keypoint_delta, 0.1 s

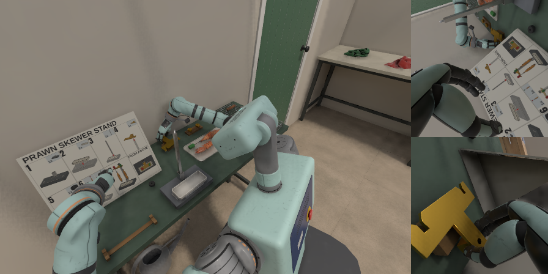R -237 683 840, -25 95 18, -59 0 -81, 15, tips 13 26 104, 20 53 106, 6 53 105. L -319 451 357, -75 50 44, -50 0 -86, 49, tips 12 -8 104, 20 -70 105, 6 -70 105. Base. Camera 727, -1 63 78, 100 2 0

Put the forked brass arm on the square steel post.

R502480496502504480519504504t503526489i498486494m499487494 L500500500500500499500500499t500500500i500500500m500500500 B500500500
